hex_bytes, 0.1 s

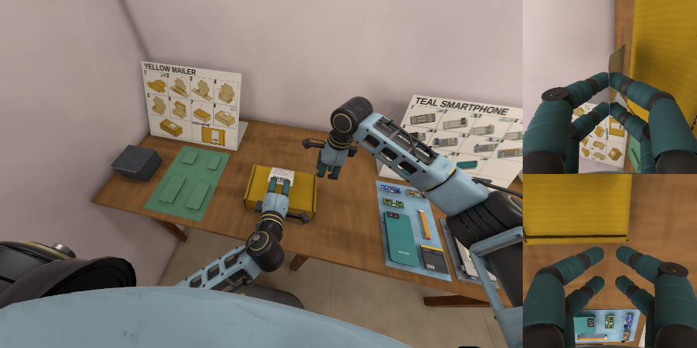R 203 497 359, 1 100 4, 20 -4 98, 11, tips 18 -14 131, 19 14 131, -19 14 131, -19 -14 131. L 57 487 306, 22 28 93, -7 96 -27, 0, tips 19 5 130, 19 -6 130, -19 -6 130, -19 5 130. Base. Head 12 55. Camera 629, 0 82 57, 100 0 0

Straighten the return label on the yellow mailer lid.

800800800800800800E5680080080080080080080080080080080080082C80B7F781B7FF7F9FF2800800800800800800800800800800800800800800800800800
